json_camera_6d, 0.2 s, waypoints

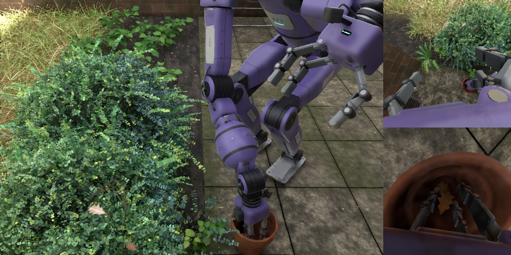R 209 373 1083, 10 84 53, 44 44 -78, 40. L 205 -39 571, -59 78 21, -45 -54 71, 128. Camera 1024, 0 -79 -62
{"right": {"position": [0.209, 0.373, 1.083], "rotation": [0.894, -0.312, 0.322, 0.437, 0.444, -0.782], "gripper": 0.040}, "left": {"position": [0.205, -0.039, 0.571], "rotation": [-0.671, -0.322, -0.668, -0.453, -0.535, 0.713], "gripper": 0.128}}

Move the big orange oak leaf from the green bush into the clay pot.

{"right": {"position": [0.210, 0.373, 1.084], "rotation": [0.893, -0.314, 0.322, 0.438, 0.444, -0.782], "gripper": 0.055}, "left": {"position": [0.204, -0.039, 0.571], "rotation": [-0.671, -0.322, -0.668, -0.453, -0.535, 0.713], "gripper": 0.128}}
